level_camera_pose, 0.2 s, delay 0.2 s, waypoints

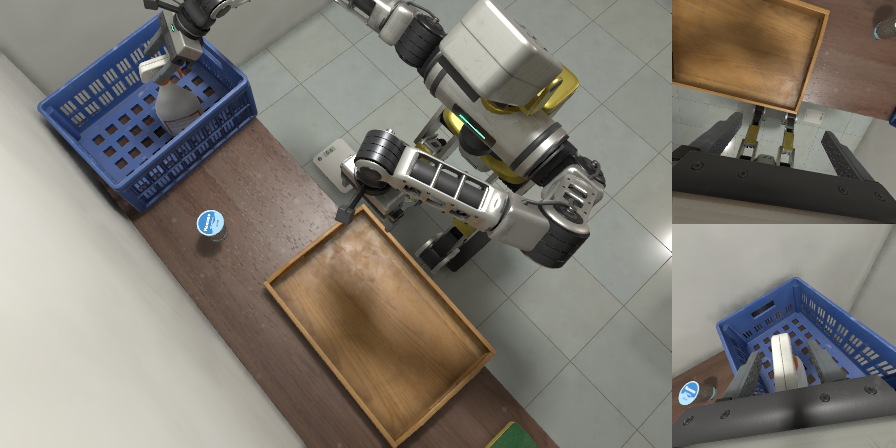R -377 889 634, -72 64 -27, -35 0 94, 64. L 71 862 311, 0 100 0, -66 0 75, 110. Camera 1160, 1 95 30, 100 -1 0
R406722408428564473465500594064 L518715328500600500434500575110

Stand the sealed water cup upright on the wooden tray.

R418707413428564473465501594064
